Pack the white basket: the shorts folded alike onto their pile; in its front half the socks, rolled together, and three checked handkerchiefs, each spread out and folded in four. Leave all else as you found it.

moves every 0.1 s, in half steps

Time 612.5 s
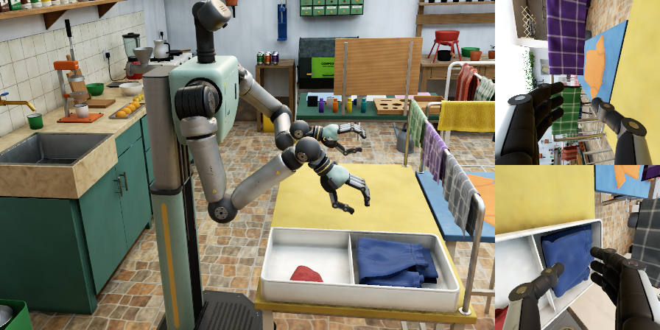C522 R579664581566574488573433487040t500470645i523528647m500528647r477528647e473673598 L601648680597517483483598503043t500531645i523471646m500471646r477471646e530644765

hold
hold
hold
hold
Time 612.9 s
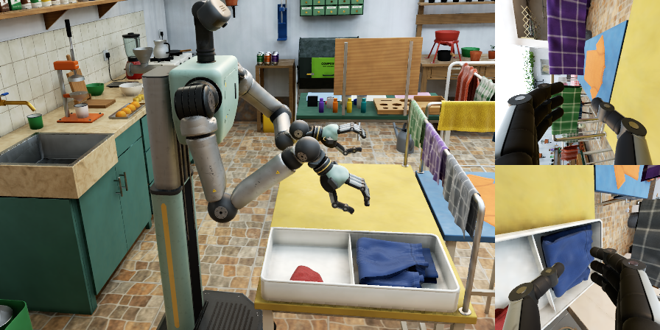C522 R579664581566574489573433487040t500470645i523528647m500528647r477528647e473673599 L601648680597517483483598503043t500531645i523471646m500471646r477471646e530644765

Re500500510
Re498502522 L497498500
Re497504531
R498500501e498504532
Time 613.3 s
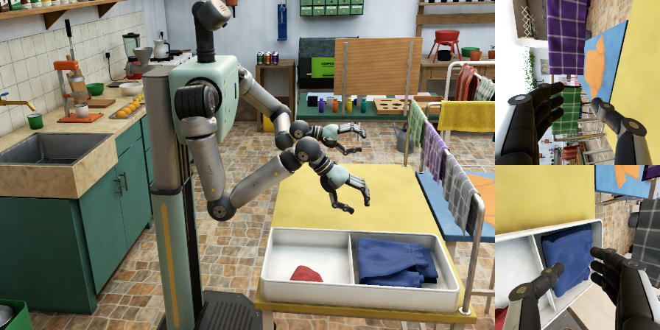C522 R579664581566575488573433487040t500470645i523528647m500528647r477528647e472673602 L601648680597517483483598503043t500531645i523471646m500471646r477471646e530644765

Re500502528
Re501500527
R507496512499500493500t500499500i500501500m500501500r500501500 L502502496500500497500
R523494532497500480500 L507510489498500491500e494512492
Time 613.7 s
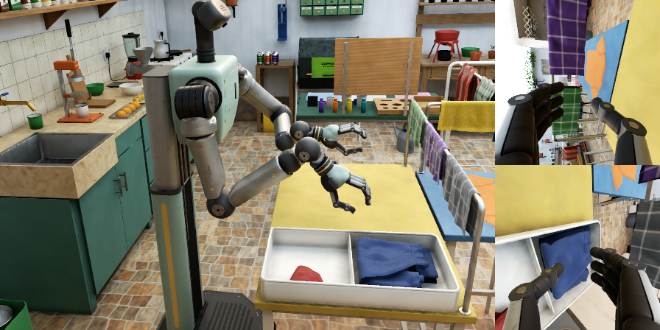C522 R581663583569572488571430487041t500470645i523528647m500528647r477528647e471674608 L602648680597516483485599503043t500531645i523471646m500471646r477471646e530644765

R535494547495500471500 L510516484498500488500e486522488
R539492548493500469500r500501500e470504501 L515516483497500487500e480526488
R542494549493500469500e475502494 L520518484497500487500e479526486
R542498543495500468500e483502508 L522518482497500487500e480526485
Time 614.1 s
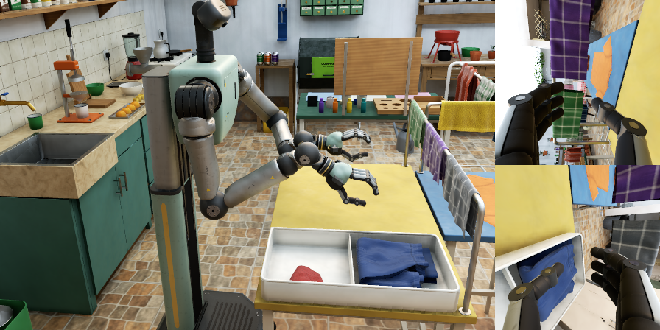C522 R591662594583554485553416491042t500469645i523529647m500529647r477529647e465674608 L606652676598506483494600501043t500531645i523471646m500471646r477471646e526650761

R545498541495500468500 L526518484499500486500e481526482
R547498539495498468500 L529516485499502486500e488520482
R546500535495498468500 L531516488498502488500
R546500532495500468500 L531516488498500488500
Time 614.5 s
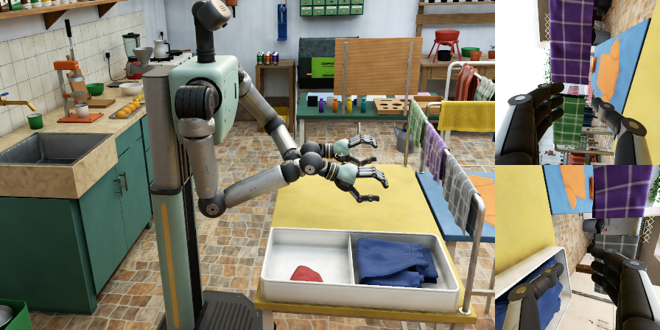C522 R602662602593532484532405494042t500469645i523529647m500529647r477529647e463675612 L613656673598496483504600499043t500531645i523471646m500471646r477471646e523654757

R548502528493500469500 L536514487497500487500
R549502522493500469500 L536514487497500487500
R549502520495500468500 L539514492499500486500
R549500517495500468500 L541514490499500486500
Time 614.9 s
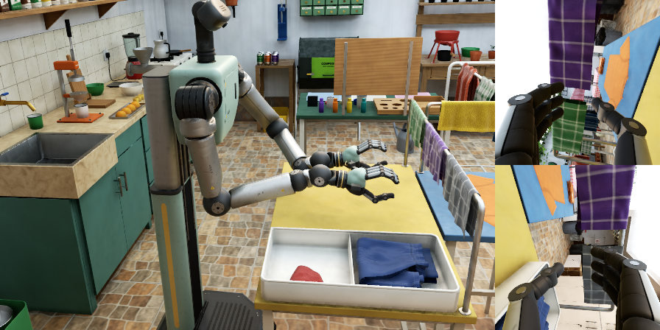C522 R613662607598509483509400498042t500469645i523529647m500529647r477529647e467674613 L622659671597485483514599498043t500531645i523471646m500471646r477471646e525655751

R548504515493500469500 L544514491497500487500
R552506514495500468500 L549516491497500487500e518498455
R556508509495500468500 L554516490499500486500e522496447
R559512507493500469500 L560514488497500484500
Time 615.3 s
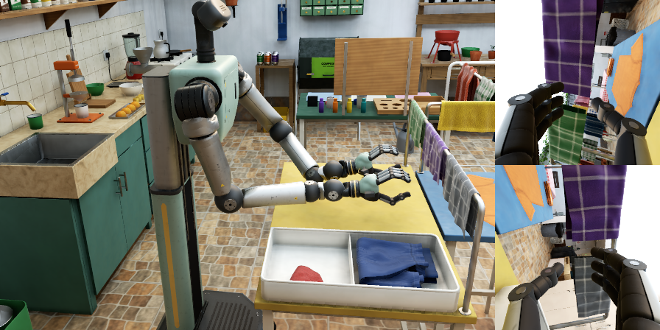C522 R624663610598488482488401502042t500469645i523529647m500529647r477529647e477672614 L632663669596476484524597496043t500531645i523471646m500471646r477471646e529655741

R558514502493500469500 L562514488497500487500
R558514499495500468500 L565512489499500486500
R544510501496498475500 L549510491498500488500
R518504501 L520504497
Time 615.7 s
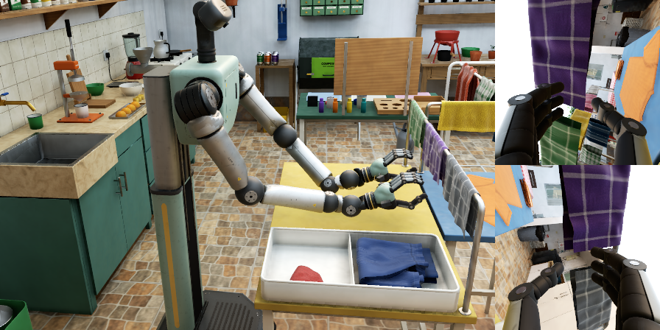C522 R637666611593466484466406506042t500469645i523529647m500529647r477529647e494666615 L647666666592466484534594494043t500531645i523471646m500471646r477471646e532655722

hold
R494494502
hold
hold
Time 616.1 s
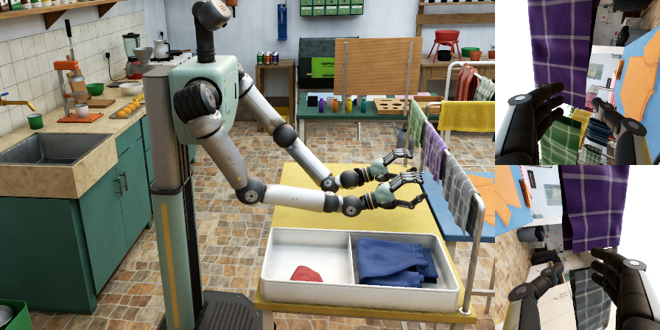C522 R637666611593466484466406506042t500469645i523529647m500529647r477529647e495665615 L646666666593466484534594494043t500531645i523471646m500471646r477471646e532654722

hold
R499500498 L499500498
hold
R497498500
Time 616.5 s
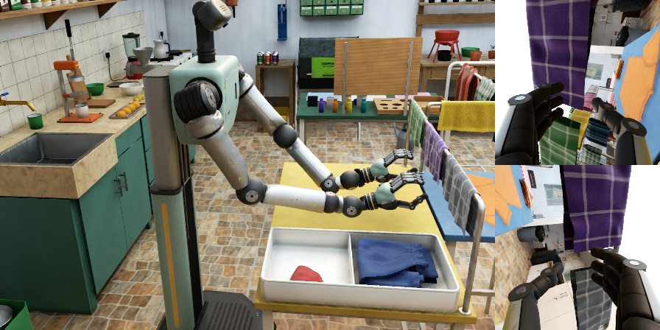C522 R637666611593466484467406506042t500469645i523529647m500529647r477529647e495665615 L646666666593466484534594494043t500531645i523471646m500471646r477471646e532654721

hold
hold
R515498509 L512496508
R529496517 L528494516
R535494521 L532494515
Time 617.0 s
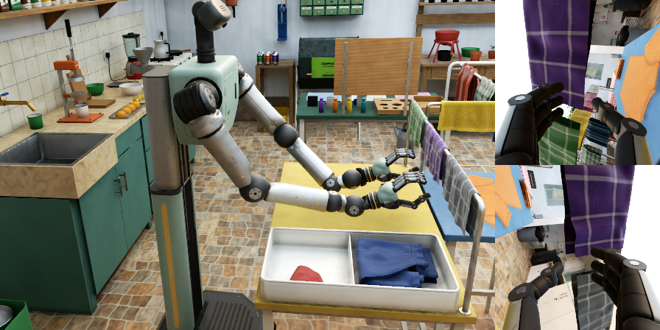C522 R640666612593466484466406506042t500469645i523529647m500529647r477529647e499663616 L650666668593466484534594494043t500531645i523471646m500471646r477471646e533653720

R531494516500502500500 L528492513
R523490510 L520492509500502500500
R517488505 L517488505
R513488500 L513486500
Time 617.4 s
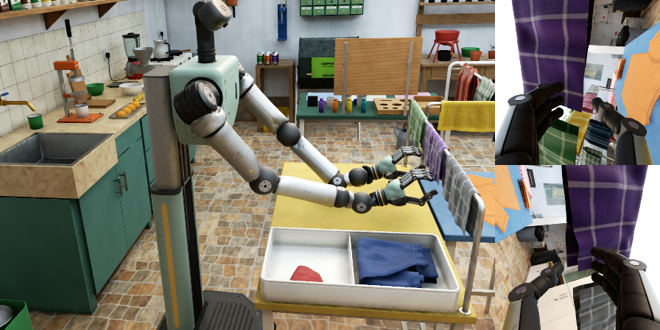C522 R647665615592466483466406506042t500469645i523529647m500529647r477529647e507658619 L656665670592466483534594494043t500531645i523471646m500471646r477471646e535651717

R512486498 L509486495
R509486498 L507484497
R504484499 L504482499
R500482500 L500482503
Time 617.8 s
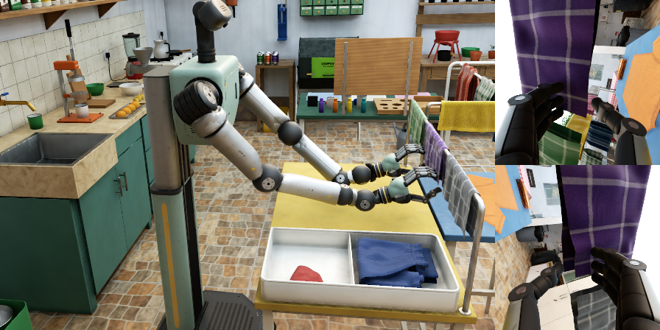C522 R649662615593466483466406506042t500469645i523529647m500529647r477529647e509656619 L658662669592466483534594494043t500531645i523471646m500471646r477471646e536650716

R497480500 L496484501
R496480498 L496484501
R496480498 L497484500
R497482500 L497484500
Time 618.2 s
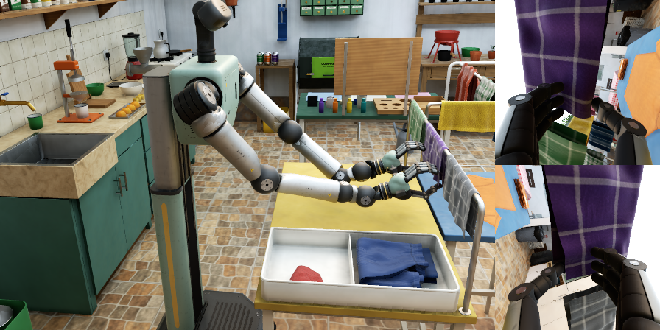C522 R649658615593466483467406506042t500469645i523529647m500529647r477529647e508657619 L658659669592466483534594494043t500531645i523471646m500471646r477471646e537649720

R497480500 L497484500
R496478498 L496482501
R496476498 L496482501
R497476500 L497482500
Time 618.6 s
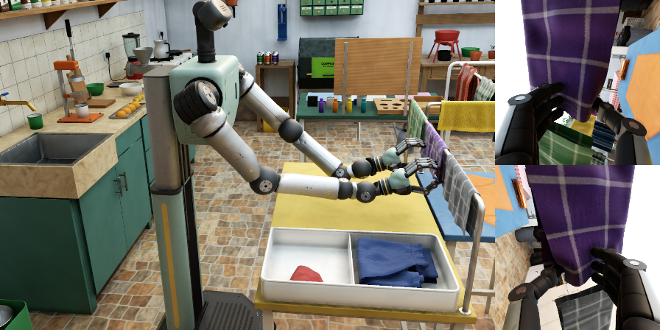C522 R649654615593466483467406506042t500469645i523529647m500529647r477529647e506658618 L658656669592466483534594494043t500531645i523471646m500471646r477471646e537649723

R497476500 L497484500
R497484500 L497488500
hold
hold
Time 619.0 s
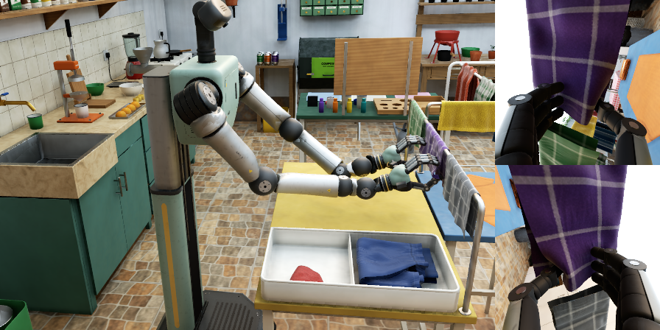C522 R649651615593466483467406506042t500469645i523529647m500529647r477529647e506658618 L658654669592466483534594494043t500531645i523471646m500471646r477471646e538649725

hold
hold
hold
R494494499 L496496501
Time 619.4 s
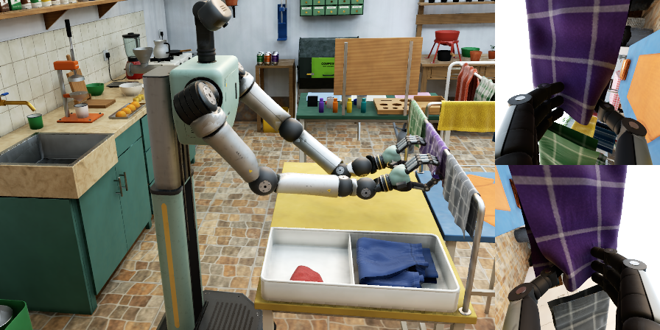C522 R649651615593466483467406506042t500469645i523529647m500529647r477529647e506658618 L658654669592466483534594494043t500531645i523471646m500471646r477471646e538649725

L493496501
hold
L497496500
hold
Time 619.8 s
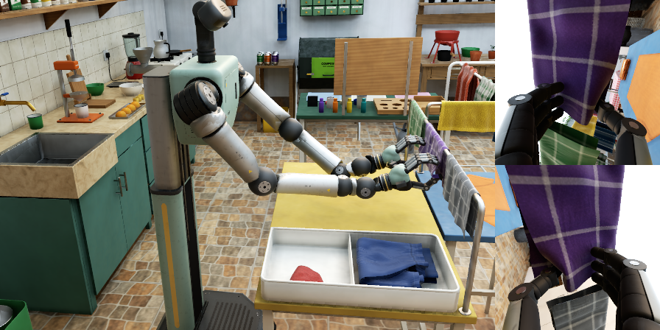C522 R649651615593466483466406506042t500469645i523529647m500529647r477529647e506659618 L657654669592466483534594494043t500531645i523471646m500471646r477471646e538649725

hold
hold
R497510500 L497510500
R497522500 L497522500
